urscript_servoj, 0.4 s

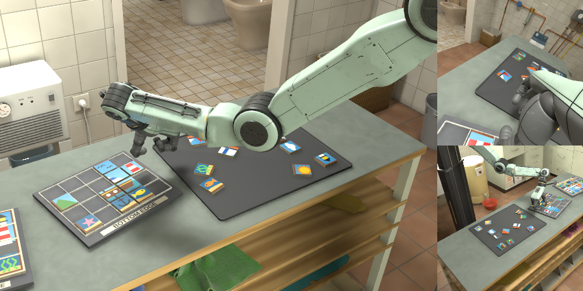R joints -8 37 53 -37 -99 122, 701 -50 72, 19 -6 -98, -38 -92 -1, 30, tips 22 22 129, 22 90 131, 8 53 89, -13 48 79. Torso joints 742. Base. Camera -22 860 891, 41 -71 -57, -85 -52 4
servoj([-0.1404, 0.6408, 0.9241, -0.6402, -1.7322, 2.1222])
rq_move(188)
set_thumb([0.022, 0.022, 0.129])
set_index([0.022, 0.090, 0.131])
set_middle([0.008, 0.053, 0.089])
set_ring([-0.013, 0.048, 0.079])
set_torso([0.742])
set_base([0.000, 0.000, 0.0000])

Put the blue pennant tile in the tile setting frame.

servoj([0.0021, 0.6676, 0.9806, -0.6510, -1.8072, 2.0288])
set_base([0.000, 0.000, -0.0002])
